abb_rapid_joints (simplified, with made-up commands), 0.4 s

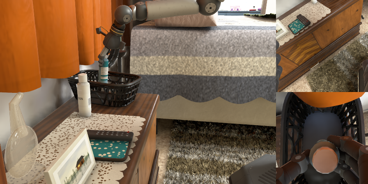R joints 9 33 26 65 -25 -63 143, 499 -709 174, 23 -38 -89, -84 -54 1, 31, tips 0 -22 144, 23 17 145, 0 27 147, -23 17 145. L joints -18 37 -15 122 -47 -15 90, 364 61 254, 34 -77 -55, -92 -17 -35, 126, tips 0 76 145, 23 -74 147, 0 -74 147, -23 -74 147. Torso joints 695. Camera 1036 353 414, -54 -79 -31, -83 56 0
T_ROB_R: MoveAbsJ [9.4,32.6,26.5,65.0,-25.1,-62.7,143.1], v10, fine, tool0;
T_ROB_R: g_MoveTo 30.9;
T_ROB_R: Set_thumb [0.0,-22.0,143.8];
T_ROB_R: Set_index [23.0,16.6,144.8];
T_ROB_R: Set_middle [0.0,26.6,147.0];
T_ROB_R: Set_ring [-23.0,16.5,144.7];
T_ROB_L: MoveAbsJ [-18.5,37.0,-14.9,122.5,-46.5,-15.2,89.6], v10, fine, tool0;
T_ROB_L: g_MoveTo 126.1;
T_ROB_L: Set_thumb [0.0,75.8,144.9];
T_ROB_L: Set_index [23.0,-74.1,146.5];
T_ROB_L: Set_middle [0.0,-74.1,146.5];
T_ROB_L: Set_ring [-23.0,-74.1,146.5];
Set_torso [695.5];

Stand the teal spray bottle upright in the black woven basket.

T_ROB_R: MoveAbsJ [16.0,33.6,17.4,48.5,-18.0,-55.9,138.4], v200, fine, tool0;
T_ROB_R: g_MoveTo 16.1;
T_ROB_R: Set_thumb [0.0,-9.4,139.7];
T_ROB_R: Set_index [23.0,13.8,144.0];
T_ROB_R: Set_middle [0.0,10.1,142.3];
T_ROB_R: Set_ring [-23.0,14.4,144.0];
T_ROB_L: MoveAbsJ [-18.5,37.0,-14.9,122.5,-46.5,-15.2,89.5], v10, fine, tool0;
